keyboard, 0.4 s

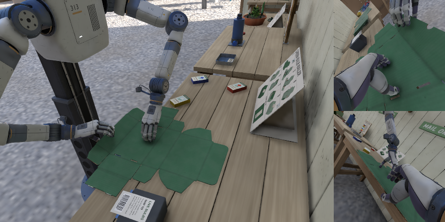R -317 644 742, 57 80 16, 77 -59 23, 50, tips 16 12 124, 21 77 125, 4 77 125, -12 78 122, -27 80 109. L -125 672 786, 0 100 -1, 40 1 91, 80, tips 15 1 124, 21 -94 125, 4 -95 124, -12 -95 122, -28 -95 107. Base. Camera 688, -4 58 82, 100 7 0

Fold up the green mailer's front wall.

R> d39 r30 s19 k2 e6 j9 x15 thumb -1 5 -1 L> thumb 0 0 1 middle 0 1 2
